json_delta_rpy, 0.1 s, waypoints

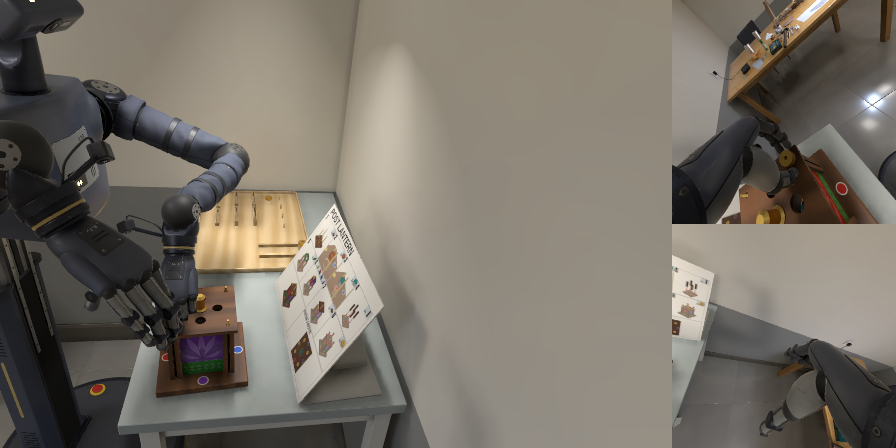R 400 -420 418, 0 0 -100, 97 -26 0, 96, tips 15 -12 123, 21 106 124, 4 106 125, -13 107 122, -28 104 102. L 348 -176 173, -1 0 -100, -15 99 0, 30, tips 16 -24 124, 23 -69 125, 7 -69 125, -10 -41 62, -22 -40 55. Base. Camera 615 -836 817, 5 87 -50, 99 1 11

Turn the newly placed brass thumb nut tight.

{"right": {"position": {"x": -0.6, "y": -0.5, "z": 0.0}, "rotation": {"roll": -0.3, "pitch": 0.2, "yaw": 0.4}, "thumb": {"thumb_x": 0.0, "thumb_y": 0.1, "thumb_z": 0.0}}, "left": {"position": {"x": 0.0, "y": -1.1, "z": -0.3}, "rotation": {"roll": 0.0, "pitch": -0.2, "yaw": 36.5}, "thumb": {"thumb_x": -0.1, "thumb_y": -0.3, "thumb_z": -0.3}, "index": {"index_x": 0.0, "index_y": 0.6, "index_z": 0.0}, "middle": {"middle_x": 0.0, "middle_y": 0.7, "middle_z": -0.1}, "ring": {"ring_x": 0.0, "ring_y": 0.1, "ring_z": 3.0}, "little": {"little_x": 0.6, "little_y": 0.8, "little_z": 3.2}}, "base": {"forward": 0.2, "left": 0.0, "turn_left": 0.1}}
